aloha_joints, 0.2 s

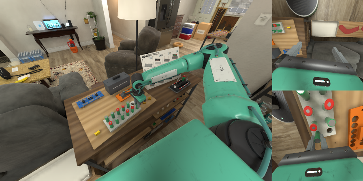R joints 100 51 -117 122 -95 71 -28, 468 -226 67, -1 0 -100, 99 15 -1, 20. L joints 151 69 -123 123 120 -100 50, 405 350 366, 0 0 -100, 0 100 0, 110. Torso joints 625. Base. Head -28 45. Camera 127 -37 598, 63 -33 -71, -46 -89 0
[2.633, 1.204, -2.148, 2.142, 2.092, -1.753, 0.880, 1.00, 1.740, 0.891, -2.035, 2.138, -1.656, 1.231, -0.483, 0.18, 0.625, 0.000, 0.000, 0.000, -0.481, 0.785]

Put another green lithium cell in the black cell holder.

[2.634, 1.205, -2.148, 2.143, 2.092, -1.753, 0.880, 1.00, 1.786, 0.910, -2.002, 2.155, -1.600, 1.278, -0.498, 0.09, 0.625, 0.000, 0.000, 0.000, -0.479, 0.785]
